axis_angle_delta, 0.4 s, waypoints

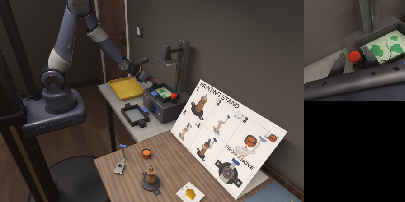R 578 -107 156, 82 -17 -55, -20 -98 0, 49. Base. Camera 41 -1019 699, 41 73 -54, 88 -48 2

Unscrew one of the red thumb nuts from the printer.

position: -0.2 -0.1 0.1
base: 0.0 0.0 0.0
